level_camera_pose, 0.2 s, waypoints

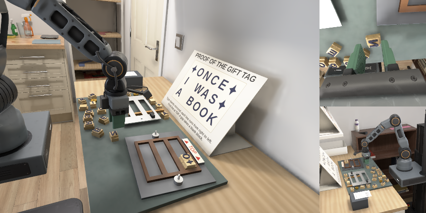R -117 340 547, 0 100 0, 44 0 -90, 34. Base. Camera 421, 4 45 89, 100 -8 0
R471585387500600500544500410034 B500500500

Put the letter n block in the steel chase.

R471589387500600500544500410034 B500500499
